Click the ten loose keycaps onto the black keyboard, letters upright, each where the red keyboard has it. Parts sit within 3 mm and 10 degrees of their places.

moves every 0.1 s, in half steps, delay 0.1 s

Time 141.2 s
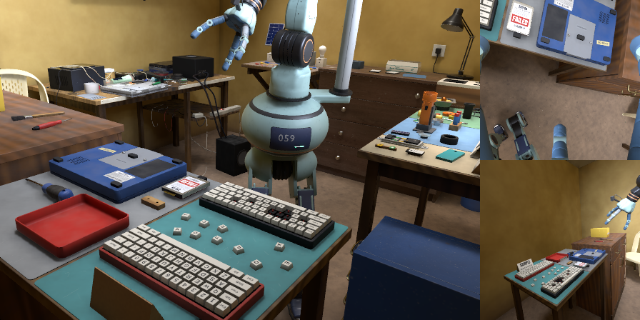C521 R487532538449575458437500577142t500418647i571541647m429541647e562443626

hold
B503498500
B509493500
B518486500
B527479500
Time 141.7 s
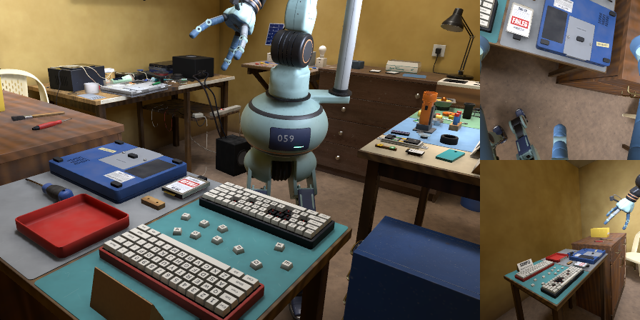C521 R485531534449575458436500577142t500418647i571541647m429541647e559443622

B535474500
B540470500
B544467500
B545467500
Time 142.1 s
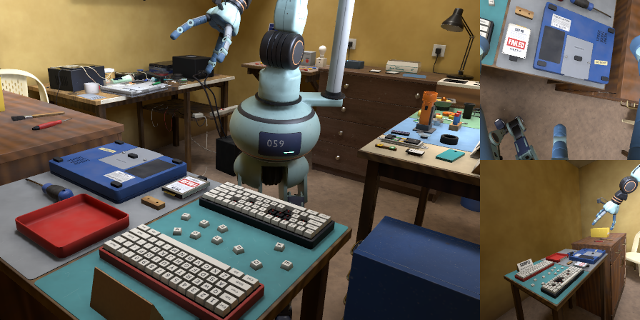C521 R472531516449575458436500577142t500418647i571541647m429541647e547443605

B544467500
B541469500
B536473500
B530478500
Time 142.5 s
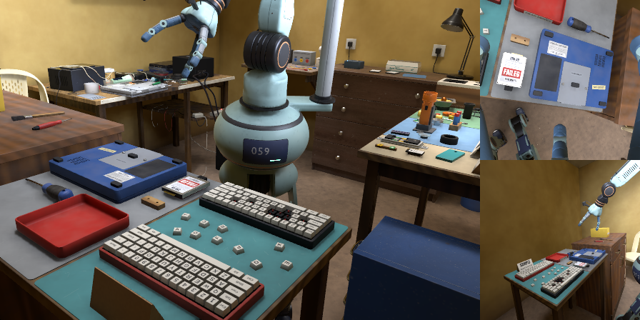C521 R459532497450576458437500577142t500418647i571541647m429541647e534443586

B522484500
B513491500
hold
hold
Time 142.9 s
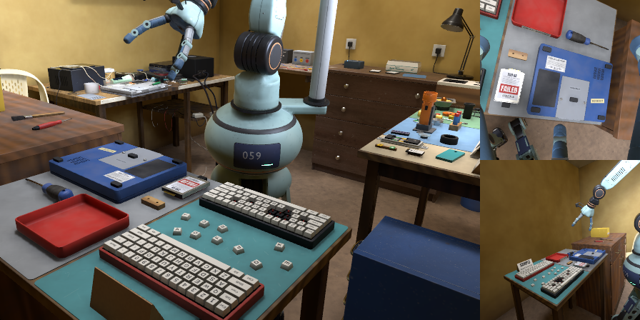C521 R454532490450576459437500577142t500418647i571541647m429541647e530443579

R507500493500500498500 B500500500
R510506476
R515512448501498494500
R526514430500496490500
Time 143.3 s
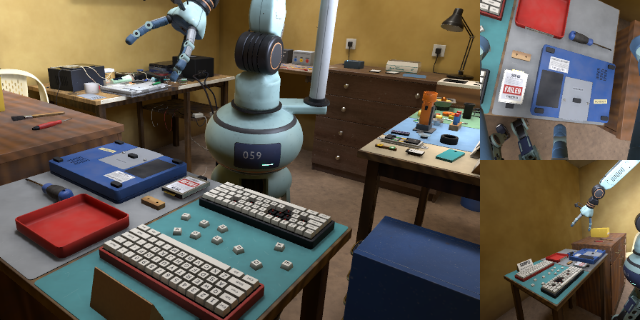C521 R457533485451577458436501577142t500418647i571541647m429541647e526442576

R533518416500496488500
R538520408498498488500
R538522399497496486500
R538522399499496486500
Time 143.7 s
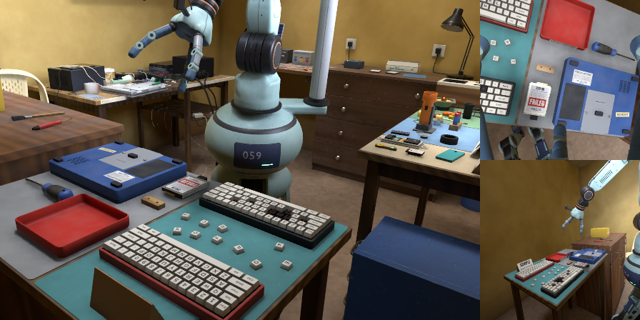C521 R465537465460581457435508576142t500418647i571541647m429541647e517441561

R539522401499496486500
R539522401497496486500
R537522402497496486500
R537520404497496486500
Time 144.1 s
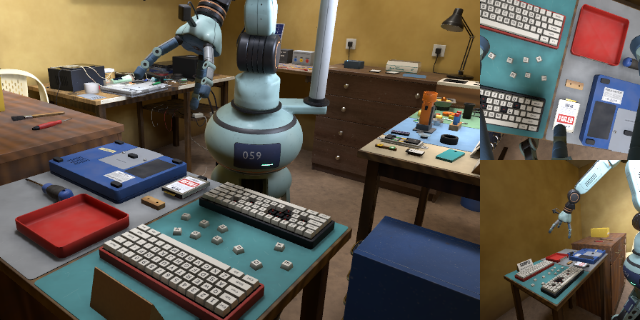C521 R473542443469585456434514574142t500418647i571541647m429541647e512445543

R533518415497496486500
R529516425498496488500
R519512448499496492500
R512506467
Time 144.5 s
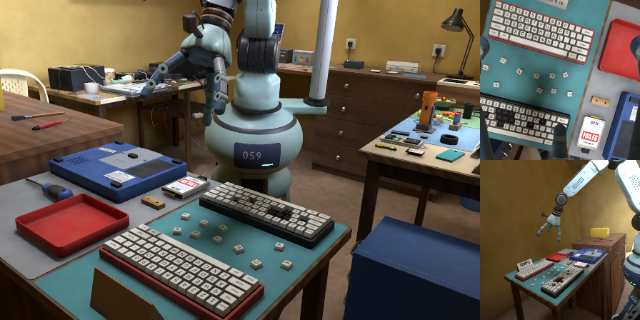C521 R480546427477587456434520573142t500418647i571541647m429541647e510450530

R506502487498500498500
hold
hold
hold
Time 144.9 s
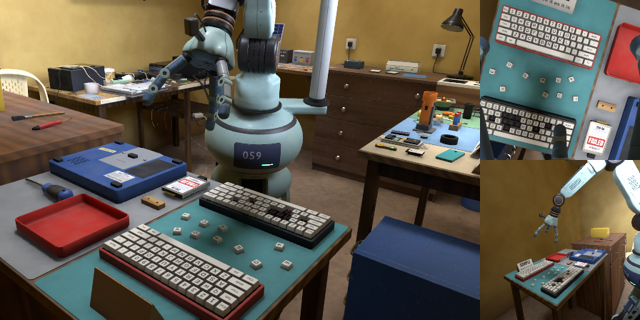C521 R481546426478586455434521572142t500418647i571541647m429541647e510451529

R498504500502500500500t500505500i495497500m505497500
R496510501504500497500t500512500i490494500m510494500
R494522503506498497500t500511500i490494500m510494500
R494530503507498497500t500509499i491495499m509495499
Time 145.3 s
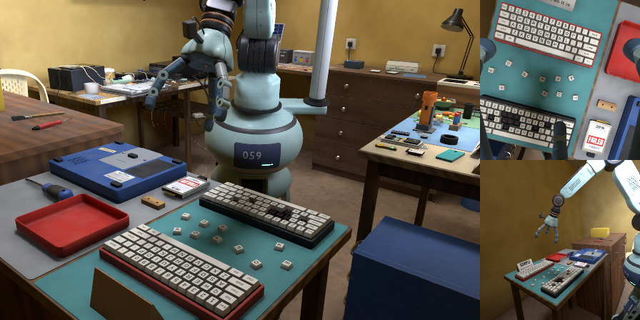C521 R480548426479588457434520572126t500429647i562535647m438535647e510451527

R494536503509498496500t500506500i491495500m509495500
R493540503511498496500t500505500i490495500m510495500
R491542506511498496500t500506500i490494500m510494500
R491544506511498496500t500507500i490494500m510494500
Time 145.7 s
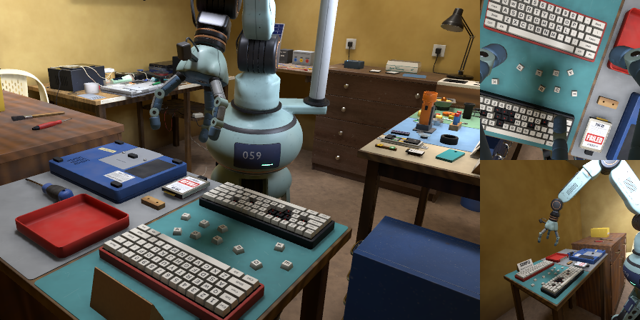C521 R478557427482592464433516573105t500436647i550529647m450529647e507455522

R493542503511500494500t500508500i490494500m510494500
R493542503511500494500t500508500i490494500m510494500
R491544506511498496500t500508500i490494500m510494500
R491544506511498496500t500509500i490494500m510494500
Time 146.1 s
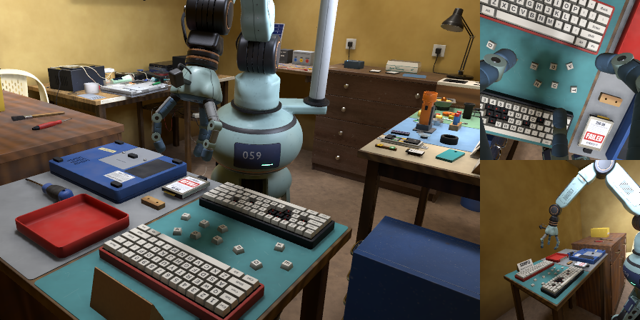C521 R477567428486595472433512574080t500446647i539522647m461522647e505459515

R493542505511498496500t500509500i489494500m511494500
R493542505511498494500t500511500i489494500m511494500
R491542504511498494500t500512500i489494500m511494500
R491542504511498496500t500512500i489494500m511494500
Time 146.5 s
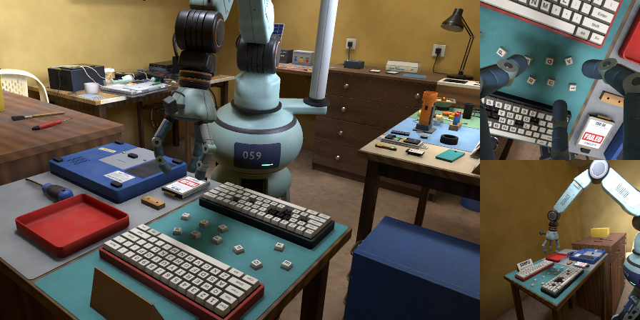C521 R475576430491598480433508573052t500459647i526515647m474515647e502464509

R493544505511498496500t500512500i491494500m509494500
R493544505509498494500t500513500i495497500m505497500
R491544506511498494500t500513500i497498500m503498500
R491542504511498496500t500504498i493496497m507496497
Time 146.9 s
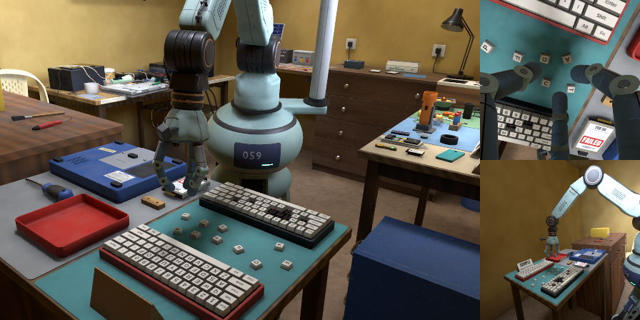C521 R473586431495599488432505573029t500475647i518510647m482510647e498471503

R491544504511498496500t500516493i477487487m523487487
R493542505511500494500t500506498i493496497m507496497
R493538505509500494500t500515494i486492491m514492491
R494532503507498497500t500495504i511507505m489507505
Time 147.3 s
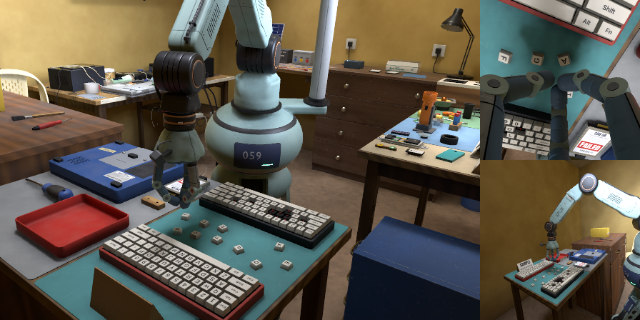C521 R472595432499600497431501573003t500486643i507503641m493503641e495478498

R496522501506498497500t500494504i510507505m490507505
R498514500
hold
R500502502
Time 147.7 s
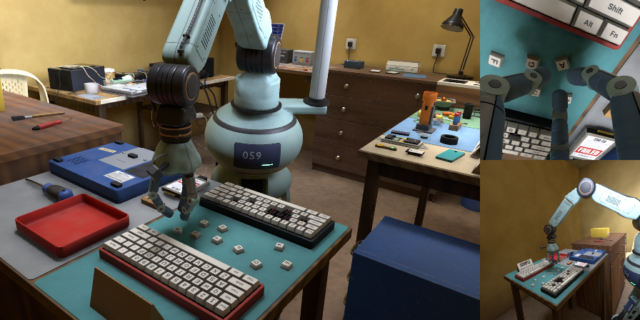C521 R471599432500600499431501572021t500481646i516509646m484509646e494481496

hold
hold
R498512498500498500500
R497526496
